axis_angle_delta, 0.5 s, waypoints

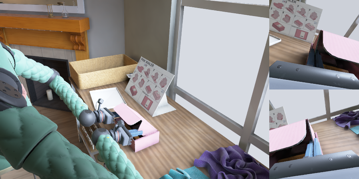R 624 -60 107, 98 -2 -21, -3 -100 -4, 2. L 621 139 107, 98 5 -21, 6 -100 5, 2. Base. Camera 157 -824 796, 44 78 -45, 87 -50 0

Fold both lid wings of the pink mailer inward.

right position: 0.2 0.1 -0.1; rotation: -0.70 0.12 -0.70 0.3; gripper: 0.0
left position: -0.1 0.0 0.0; rotation: -0.83 0.19 0.53 0.2; gripper: 0.0
base: 0.0 0.0 0.0
